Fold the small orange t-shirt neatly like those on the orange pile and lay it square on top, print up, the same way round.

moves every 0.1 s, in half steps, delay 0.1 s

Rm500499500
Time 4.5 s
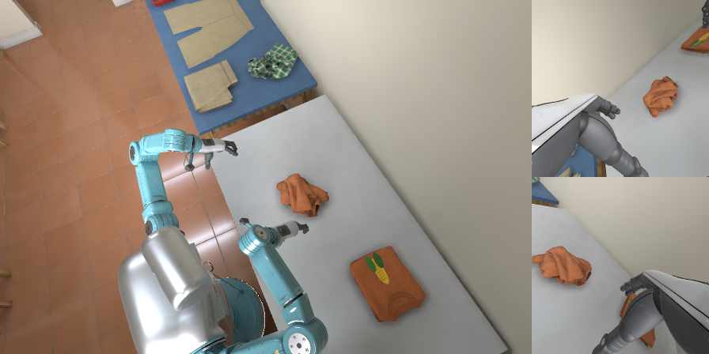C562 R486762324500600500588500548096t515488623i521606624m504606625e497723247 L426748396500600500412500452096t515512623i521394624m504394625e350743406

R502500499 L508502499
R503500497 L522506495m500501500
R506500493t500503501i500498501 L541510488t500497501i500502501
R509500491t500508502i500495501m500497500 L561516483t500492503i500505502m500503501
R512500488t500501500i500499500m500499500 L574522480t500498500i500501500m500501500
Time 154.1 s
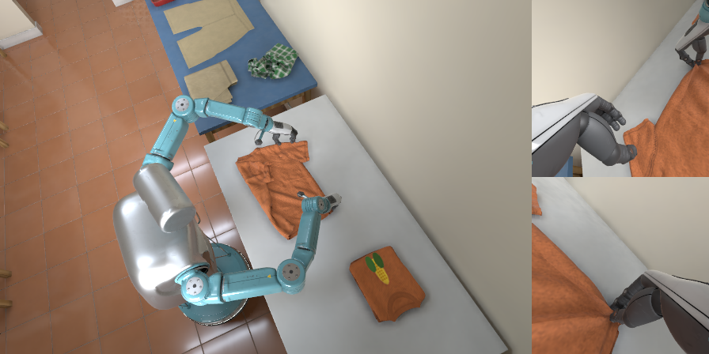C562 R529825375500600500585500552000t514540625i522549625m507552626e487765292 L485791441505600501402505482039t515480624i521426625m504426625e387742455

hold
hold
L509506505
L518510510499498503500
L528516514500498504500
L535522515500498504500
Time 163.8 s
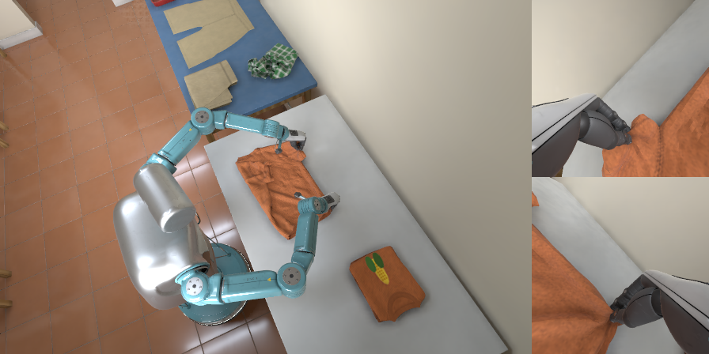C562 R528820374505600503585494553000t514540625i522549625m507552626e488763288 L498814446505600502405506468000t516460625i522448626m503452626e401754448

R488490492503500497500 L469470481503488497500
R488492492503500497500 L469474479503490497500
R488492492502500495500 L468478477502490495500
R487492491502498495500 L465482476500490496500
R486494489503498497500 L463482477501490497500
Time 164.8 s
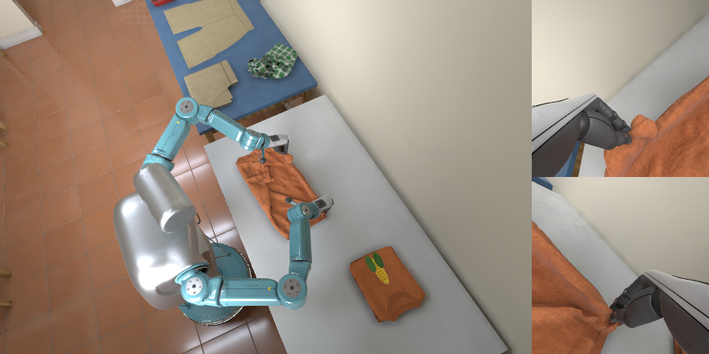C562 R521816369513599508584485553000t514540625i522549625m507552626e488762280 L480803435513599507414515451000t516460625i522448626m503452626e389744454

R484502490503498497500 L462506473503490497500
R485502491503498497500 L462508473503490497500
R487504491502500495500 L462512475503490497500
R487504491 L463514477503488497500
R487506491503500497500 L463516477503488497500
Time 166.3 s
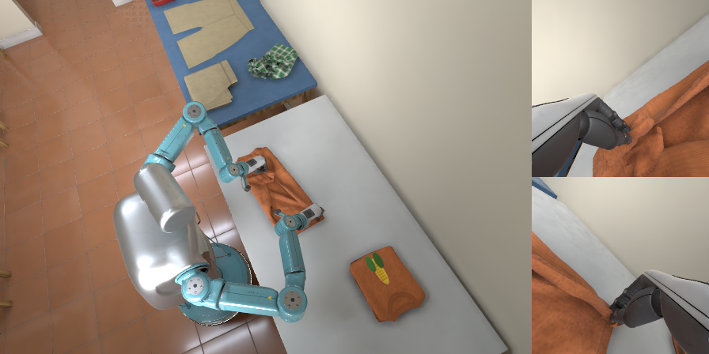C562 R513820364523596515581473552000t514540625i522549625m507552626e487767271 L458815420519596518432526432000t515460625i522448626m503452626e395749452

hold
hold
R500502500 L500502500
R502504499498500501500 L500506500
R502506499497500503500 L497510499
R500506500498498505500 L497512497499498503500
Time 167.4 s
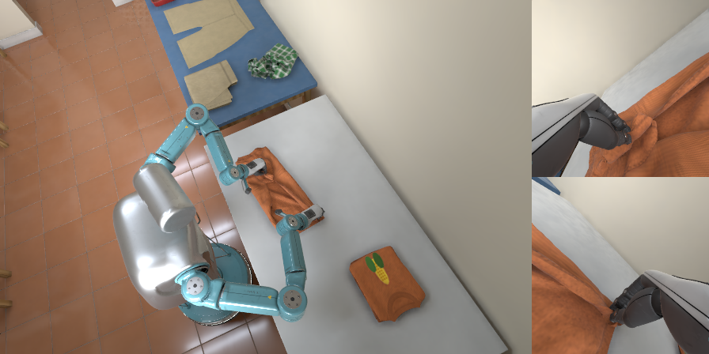C562 R513823363518598512581478554000t514540625i522549625m507552626e487767272 L456819419517597518433525430000t515460625i522448626m503452626e397752452

hold
hold
R500500500498500501500
Rt506535482i497479489m498488493 Lt504465482i497523488m502511493
R500500500500500500500t503516493i498496497m498498496 Lt502484493i499505497m501499497
Rt502497499i499511501m498508499 Lt500504499i499494499m501489499
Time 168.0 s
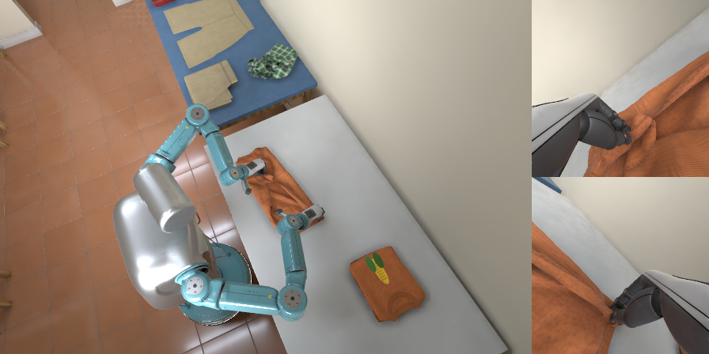C562 R513823363518598511582479554000t513540625i521550625m505552626e487767272 L456819419517597518433525430000t515460625i522447626m503451626e397753451

Rt502491499i500512500m499509499 Lt500510500i499490500m501487500
Rt503489500i500511499m499509500 Lt500512500i499492499m501488500
Rm500505500 Lm500494500
Rt500497500i500502500m500501500 Lt500503500i500499500m500499500
Rt500498500i500502500m500502500 Lt500501500i500499500m500500501
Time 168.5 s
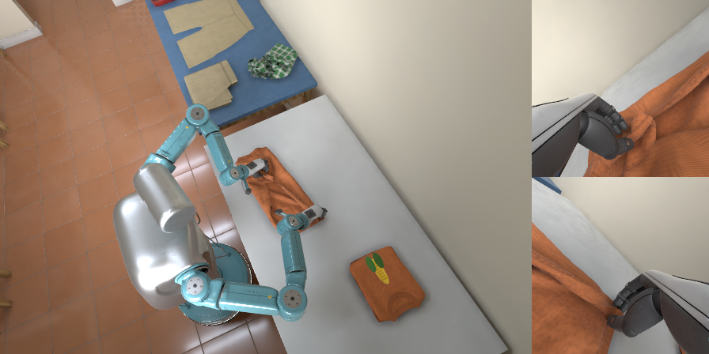C562 R513823363518598512581479554018t515530624i521563625m504563625e487767272 L456819419517597518433525430018t515470624i521437625m504436625e397753451

L499500498t500501500i500498500m500499500
R497500499t500498500i500502500 L498500496i500499500m500499500
R497500497t500497500i500503500m500503500 L496500495t500504500i500496500m500496500
R494500496 L496500495t500501500i500499500m500499500
R493500494t500495500i500504500m500505500 L496500495t500505500i500495500m500495500
R493500494 L493500494499500503500
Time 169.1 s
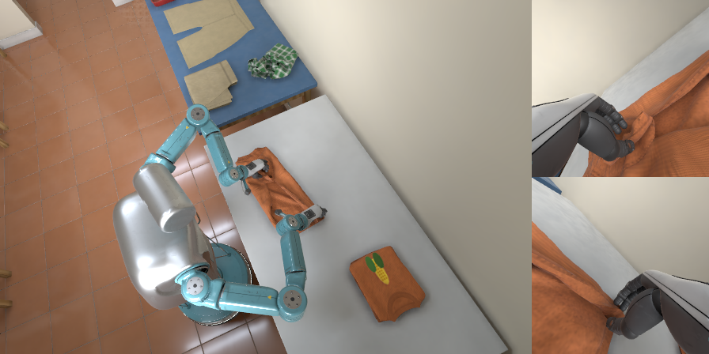C562 R512823363518598512581479554024t515527624i521567625m504566625e487767272 L456819418518597518433525430023t515472624i521434625m504434626e397753451

R493500494 L492500493
R491500495 L492500493500500500500
R488500492 L491500491
R485500491 L489500490e509494491
R485498491 L487498486e508494494
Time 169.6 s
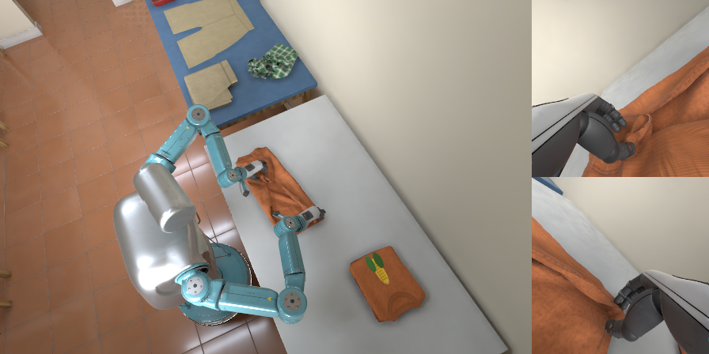C562 R510823361518598512581479554031t515524624i521570625m504570625e487767270 L454819416517597518433524430030t515476624i521430626m504430625e398753451

R487496491 L487496486
R490496492 L491496491
hold
hold
hold
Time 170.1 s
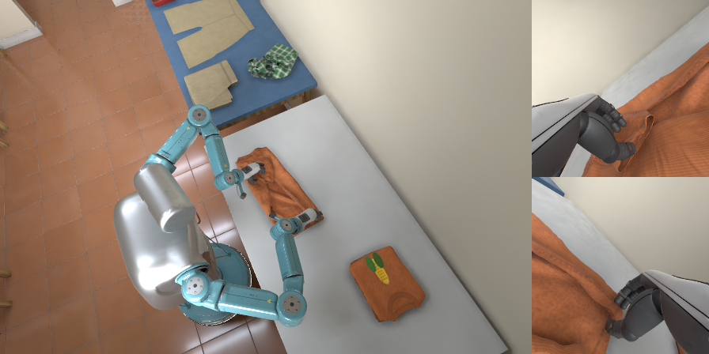C562 R507822359518598512581479554031t515524624i521570625m504570625e486767268 L451819413517597518433525430031t515476624i521430626m504430625e399752450

hold
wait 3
R500488500499500503500 L500488500499502503500
R500476500498500505500 L502476499497506503500
R498462501494500507500 L500462500494512505500
R497454499493500510500 L501454502493514508500t500501500
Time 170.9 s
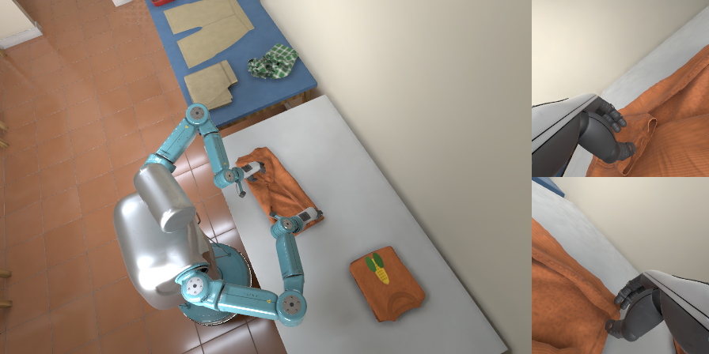C562 R507819359515598510582482554031t515524624i521570625m504570625e486765268 L451815413516598516430522432031t515476624i521430626m504430625e398751451

R496446500495500509500 L502448504493518510500e457460517
R495444498496502506500i500501500e499462503 L502446504495522509500i500499500m500499500e455460518
R493444499496504506500e499464507 L502444505494526507500e451468518
R489446500496504506500t500499500m500501500e499466507 L501446508494526507500t500501500e447474518
R487450499496504506500 L503448512494526507500
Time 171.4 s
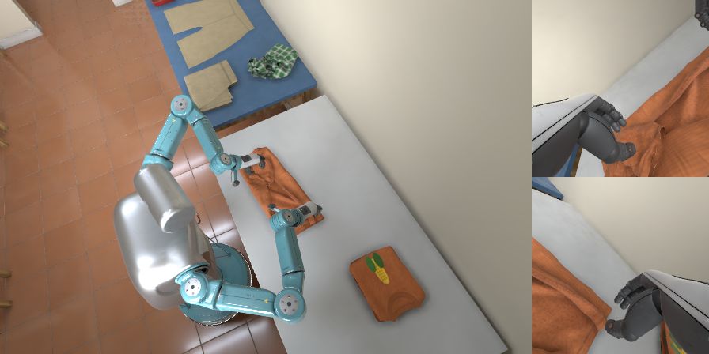C562 R505803359508600506584490553032t515524624i521570625m504570625e486755269 L452800414510599507416512448032t515477624i521429626m504429625e383740456

R487450499497506503500i500501500 L504450514496528506500i500499500m500499500
R484450498497508503500 L506452517498528505500
R482454499497510503500t500499500m500501500 L505456520498530505500t500501500
R480456500499510503500 L505460522497532503500
R478460499499510503500 L506462524497532503500
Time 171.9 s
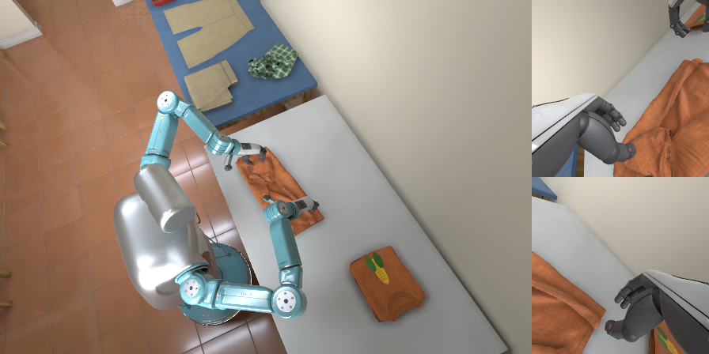C562 R501792359505600503588494548034t515523624i521571625m504572625e486749271 L453789418506600503405507469034t515477624i521429626m504429626e373738459

R478466499498510501500 L506468524499530503500
R480474500498510501500 L505476520500526500500
R484482498498508501500 L503484516500520500500
R488486499500506500500 L501490513500514500500
L501494506500508500500
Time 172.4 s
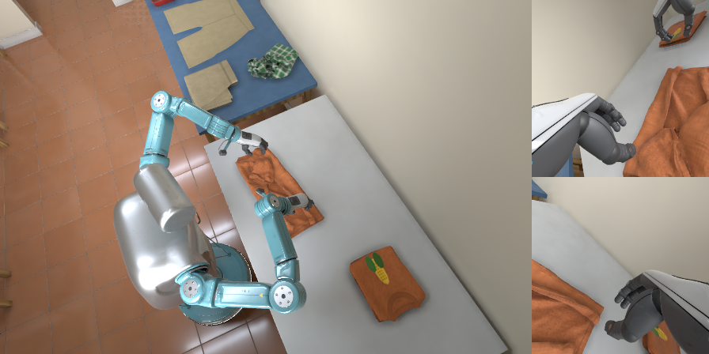C562 R495784358505600502591495540034t515522624i521571625m504572625e486744275 L454782423505600500400505492034t515478624i521429626m504428626e366740461

hold
hold
hold
R497508499499496503500
R495518498499492503500i500501500
R492530497497486503500t501504500i500498500m500499500
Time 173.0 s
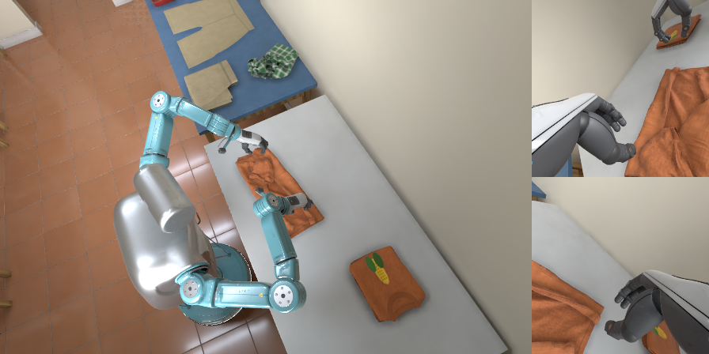C562 R495784358504600502591496540034t515522624i521571625m504572625e485743275 L454781424505600500400505494034t515478624i521429626m504428626e365740461

R490538498498482505500t500500501i500499500
R488548497496480506500t501503500i500498500
R487554495496480506500t500499500i500500501m500499500
R487558495496482506500
R489558496496482506500m500501500
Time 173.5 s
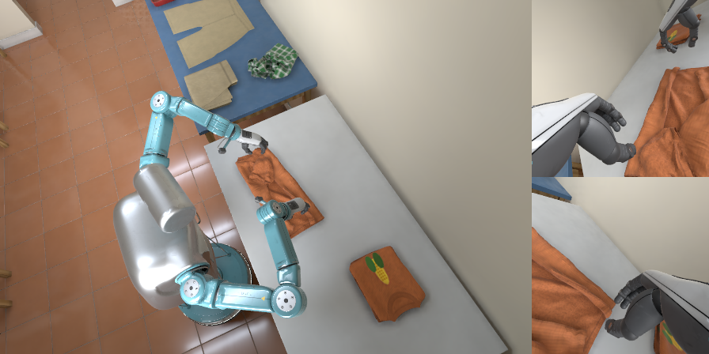C562 R492795357499600499584501554031t515524624i521570625m504571625e486749272 L454781424505600500400505494034t515478624i521429626m504428626e365740461

R489556496498484505500m500499500e500522491
R489556496497486503500i500499499 Le499494498
R490558498497488503500m500499500
R490558498499488503500
R493552499499490503500
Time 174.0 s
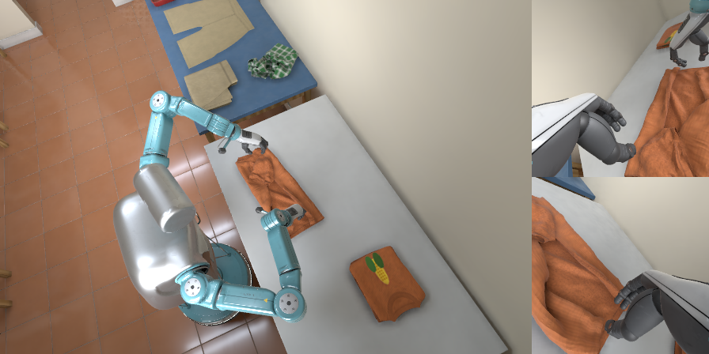C562 R489811356496600496575506566031t515523624i521570625m504570625e487756270 L454781424505600500400505494034t515478624i521429626m504428626e365740461

R493544499
R496534500500496500500
R497524499
R500512500
hold
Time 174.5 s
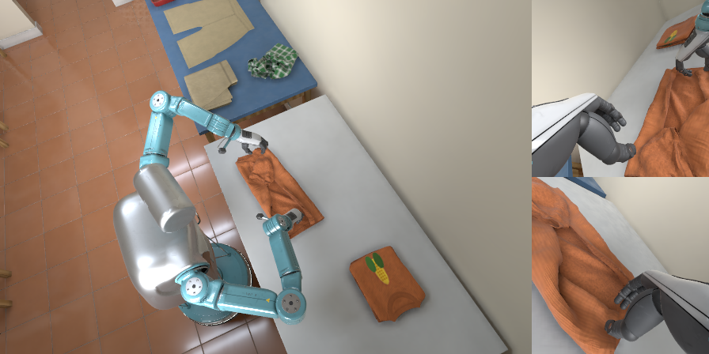C562 R487821356495600495571507570031t515523624i521569625m504570625e487762269 L454781424505600500400505494034t515478624i521429626m504428626e365740461

hold
hold
R500502500
R500506500
R500508500
R500508500
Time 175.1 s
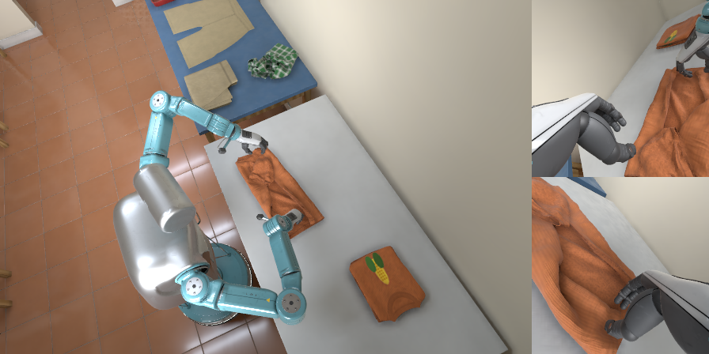C562 R487823356495600495571507570031t515523624i521569625m504570625e487763269 L454781424505600500400505494034t515478624i521429626m504428626e365740461

R500508500
R500508500
hold
R500504500
R500504500t500505500i500498500m500499500
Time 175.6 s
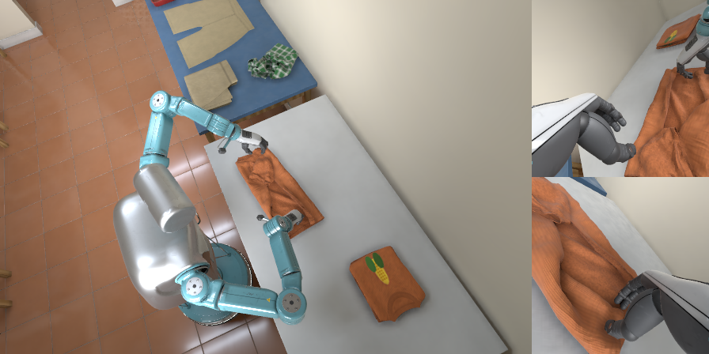C562 R487824356495600495571507570031t515523624i521569625m504570625e487764269 L454781424505600500400505494034t515478624i521429626m504428626e365740461

R500504500t501509498i500495499m500497499
R499504498t501510498i500494499m500496499
R499504498t500506499
R500504500t500500501i500499500m500499500
R500504500
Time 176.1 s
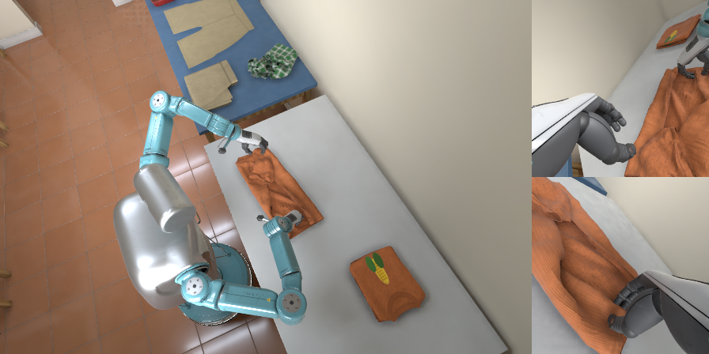C562 R487825356495600495571507570018t516532623i521564624m504566624e487764269 L454781424505600500400505494034t515478624i521429626m504428626e365740461

R500504500t500497501i500501501m500500501
R500506500
R500500500m500499501
hold
hold
Rm500499500
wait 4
R499502498t499499500m500501500
R498502495
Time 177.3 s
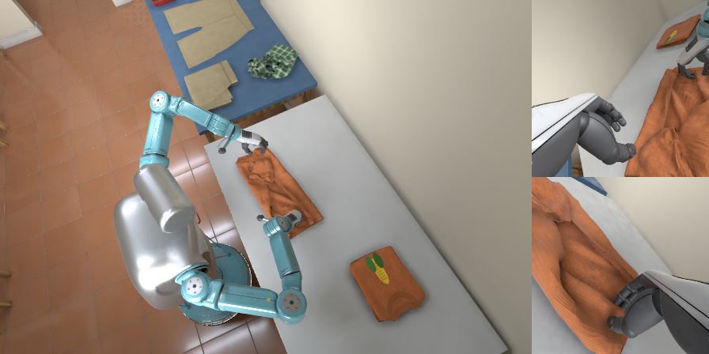C562 R487825356495600495571507570019t516530624i521564625m504565625e487764269 L454781424505600500400505494034t515478624i521429626m504428626e365740461

R496502495t499499501
R496502495t500501501i500499501m500498501
R496502495t501505499i500497499m500498499
R493502494t502519494i500487496m500493498
R493502494t503531486i499479491m501488495
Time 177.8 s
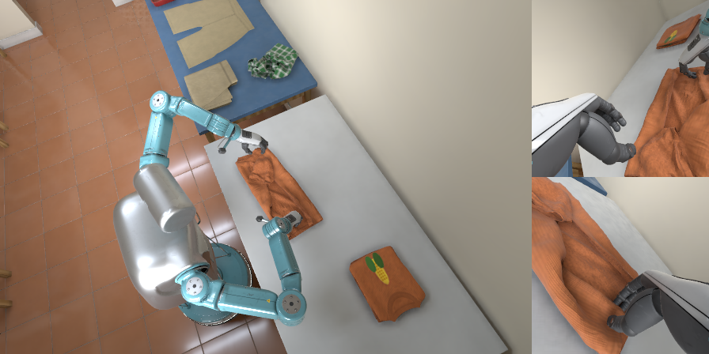C562 R486825355495600495571507570016t516532624i521563625m504564625e486764268 L454781424505600500400505494034t515478624i521429626m504428626e365740461

R496500495t504531484i499479491m501488495
R497498497t503525487
R497498497
R497500497t503525487i498481492m500491497
R497500497t503526487m500490497
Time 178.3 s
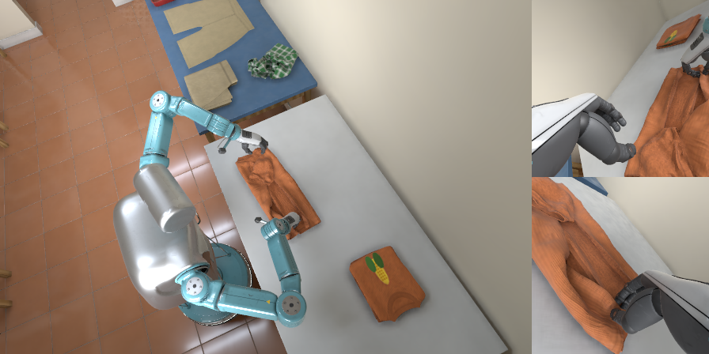C562 R485825354495600495571507570001t517542621i523557623m505559623e486764268 L454781424505600500400505494034t515478624i521429626m504428626e365740461

Rt503527486i497480491m500489496
Rt502528485m500488495
Ri497479490
Rt505528485
hold
Rt505529485i502478490
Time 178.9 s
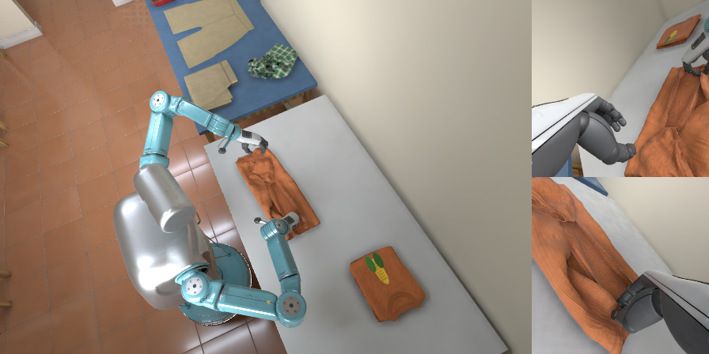C562 R485825353495600495571507570000t515542622i518557624m505557624e486764267 L454781424505600500400505494034t515478624i521429626m504428626e365740461

hold
Rm500489495
Rt505530484i501477489
hold
Rm500488495
Ri499477489
hold
Rt504531483i498476489
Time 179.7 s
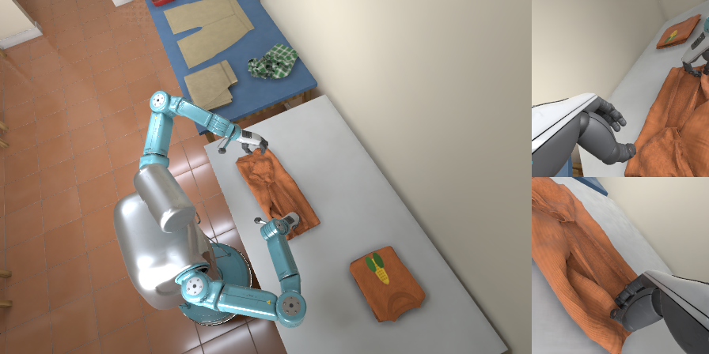C562 R485825353495600495571507570000t516542622i521556625m503556625e486764267 L454781424505600500400505494034t515478624i521429626m504428626e365740461

hold
R502500499i499476488m502488494
R502496499t504532482
R504492498
R503488497
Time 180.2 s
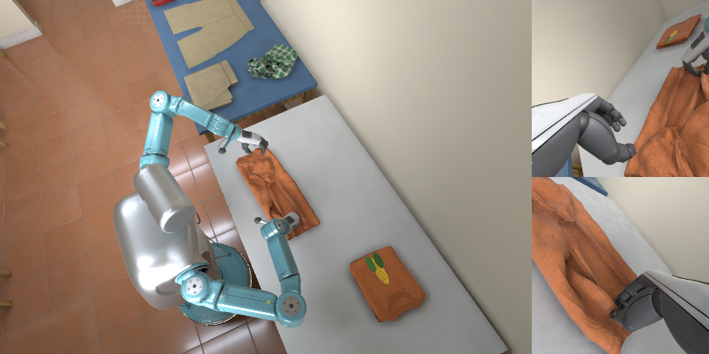C562 R485824353495600495571507570000t516541623i521556625m504555625e486764267 L454781424505600500400505494034t515478624i521429626m504428626e365740461

R505484498
R505480498
R507480497
R505482498
R505488498
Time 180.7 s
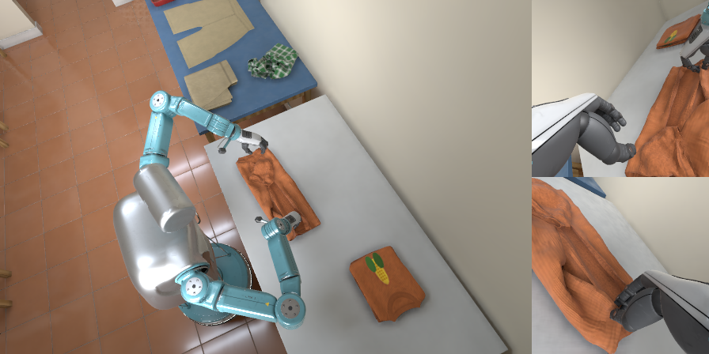C562 R486820352495600495571507570000t516541623i521556625m504555625e486762266 L454781424505600500400505494034t515478624i521429626m504428626e365740461

R504490498
R502494499
hold
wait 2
L502500499
L510502493500506500500
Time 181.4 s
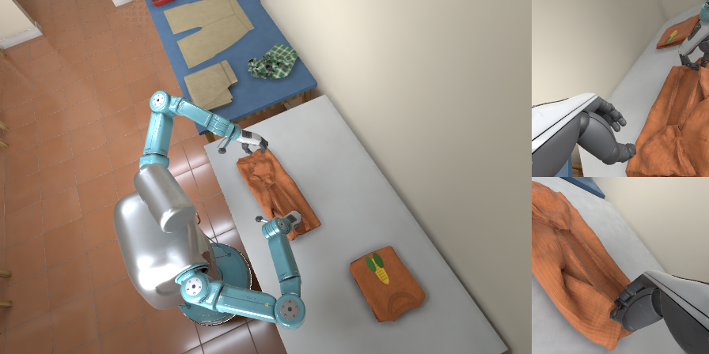C562 R487818352495600495571507570000t516541623i521556625m504555625e486761265 L454781424505600500400505494034t515478624i521429626m504428626e365740461

L519502485500512500500
L530506475501518502500
R498502501 L541508468501522502500
L551512462501528502500
R498502501 L557514457499532503500
